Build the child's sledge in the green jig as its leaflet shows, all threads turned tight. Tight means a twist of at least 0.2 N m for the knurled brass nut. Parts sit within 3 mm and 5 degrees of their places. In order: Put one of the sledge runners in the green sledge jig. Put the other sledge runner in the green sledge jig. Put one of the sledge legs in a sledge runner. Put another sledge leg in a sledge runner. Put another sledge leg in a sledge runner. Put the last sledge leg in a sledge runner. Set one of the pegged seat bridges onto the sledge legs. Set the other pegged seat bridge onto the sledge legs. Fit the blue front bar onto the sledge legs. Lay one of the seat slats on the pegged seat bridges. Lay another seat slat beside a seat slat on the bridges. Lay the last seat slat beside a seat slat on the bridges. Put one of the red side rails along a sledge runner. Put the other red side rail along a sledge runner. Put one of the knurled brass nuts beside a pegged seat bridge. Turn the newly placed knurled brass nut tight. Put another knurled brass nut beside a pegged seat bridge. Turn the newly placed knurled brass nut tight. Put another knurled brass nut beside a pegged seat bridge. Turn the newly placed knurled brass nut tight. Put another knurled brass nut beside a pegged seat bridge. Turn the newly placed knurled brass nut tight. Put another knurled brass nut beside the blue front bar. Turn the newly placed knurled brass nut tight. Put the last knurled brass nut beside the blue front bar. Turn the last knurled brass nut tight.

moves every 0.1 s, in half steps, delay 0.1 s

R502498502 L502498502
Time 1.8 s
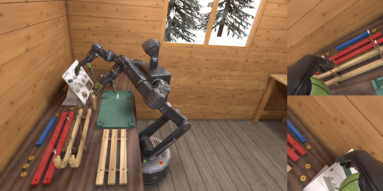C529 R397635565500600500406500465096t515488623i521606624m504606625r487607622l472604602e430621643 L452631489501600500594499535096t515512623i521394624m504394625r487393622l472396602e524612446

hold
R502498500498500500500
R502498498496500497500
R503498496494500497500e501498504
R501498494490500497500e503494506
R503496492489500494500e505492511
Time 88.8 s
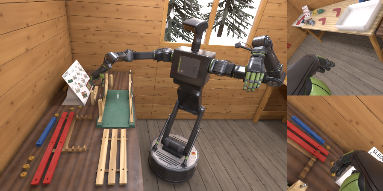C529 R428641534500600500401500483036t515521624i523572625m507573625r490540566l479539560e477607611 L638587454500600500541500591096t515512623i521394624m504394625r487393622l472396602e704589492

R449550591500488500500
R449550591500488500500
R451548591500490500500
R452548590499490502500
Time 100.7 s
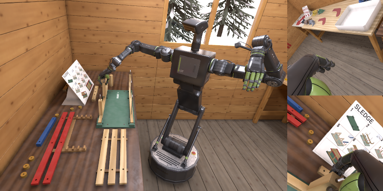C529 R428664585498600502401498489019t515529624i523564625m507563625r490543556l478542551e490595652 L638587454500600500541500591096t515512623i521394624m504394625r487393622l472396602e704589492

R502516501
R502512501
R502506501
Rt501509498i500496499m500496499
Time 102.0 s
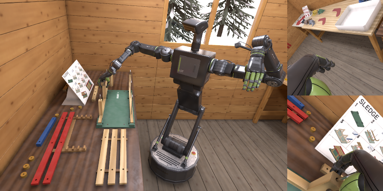C529 R428670585498600501401498489030t515524624i523569625m507570626r490542557l478541552e489596651 L638587454500600500541500591096t515512623i521394624m504394625r487393622l472396602e704589492

Ri500501500l501498506
Rr500500502
Rl500499504
R502494501r500500502
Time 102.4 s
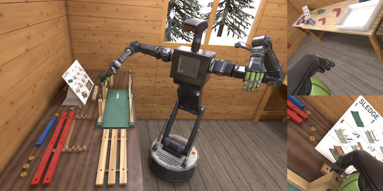C529 R428670585498600501401498489031t515524624i523570625m507570626r490541562l479539558e489596651 L638587454500600500541500591096t515512623i521394624m504394625r487393622l472396602e704589492

R502480501r500500502
R502462501r500500502
R500446500r500500502
R499434502e506498513
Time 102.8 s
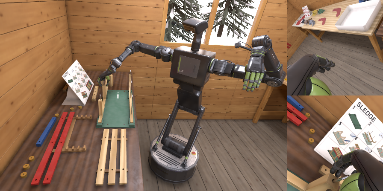C529 R429665585498600501401498489031t515524624i523570625m507570626r490541564l478539559e490596652 L638587454500600500541500591096t515512623i521394624m504394625r487393622l472396602e704589492

R502418501499500497500r500499501
R502406501r500499501
R501406503499500497500
R500416500
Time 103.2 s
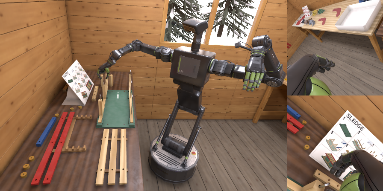C529 R428647585499600501401499489031t515524624i523570625m507570626r490540566l478539559e492595655 L638587454500600500541500591096t515512623i521394624m504394625r487393622l472396602e703589491

R500436500499500497500
R501456498
R500476500
hold
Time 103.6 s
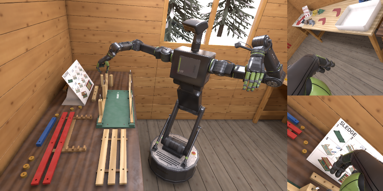C529 R428635585500600500401500489031t515524624i523570625m507570626r490540566l478539559e492594655 L638587454500600500541500591096t515512623i521394624m504394625r487393622l472396602e703589491

hold
R502498501
E498501
E483508
E458520
E436530
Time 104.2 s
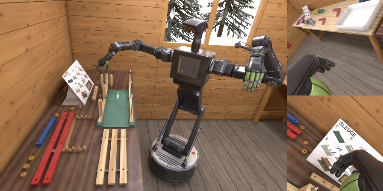C529 R428635585500600500401500489031t515524624i523570625m507570626r490540566l478539559e492594654 L638587454500600500541500591096t515512623i521394624m504394625r487393622l472396602e703589491

E432532
E451523
hold
hold
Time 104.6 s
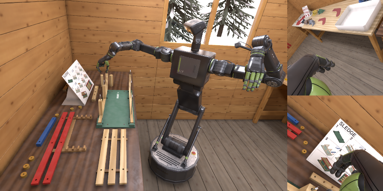C529 R428635585500600500401500489031t515524624i523570625m507570626r490540566l478539559e492594654 L638587454500600500541500591096t515512623i521394624m504394625r487393622l472396602e703589491

hold
hold
hold
hold
R498500520t500498500i500502500m500502500
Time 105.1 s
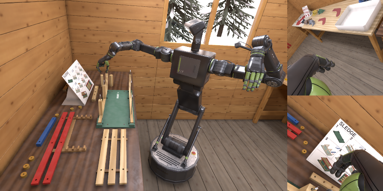C529 R428635585500600500401500489031t515524624i523570625m507570626r490540566l478539559e492594654 L638587454500600500541500591096t515512623i521394624m504394625r487393622l472396602e703589491

R492502542500498500500
R483506566
R479508584500496500500e536488540
R475510600500494500500
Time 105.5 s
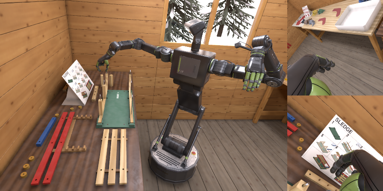C529 R425636595501600500401501488035t515522624i523572625m507572626r490540566l478539559e495592659 L638587454500600500541500591096t515512623i521394624m504394625r487393622l472396602e703589491

R473510606498494500500
R473512610500494500500
R473508608
R473508606500496502500
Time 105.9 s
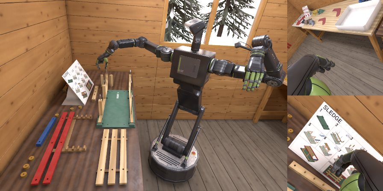C529 R419639618501600500401501483035t515522624i523572625m507572626r490540566l478539559e504589667 L638587455500600500541500591096t515512623i521394624m504394625r487393622l472396602e704589492

R471510608500494500500
R471514608500494500500
R473518606500494502500
R475524600502494502500
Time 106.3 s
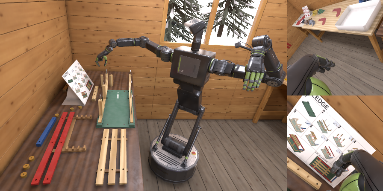C529 R413642641501600499402500479035t515522624i523572625m507572626r490540566l478539559e508589670 L638587455500600500541500591096t515512623i521394624m504394625r487393622l472396602e704589492

R477532592502494500500
R481546576
R486560558
R492570530502498502500
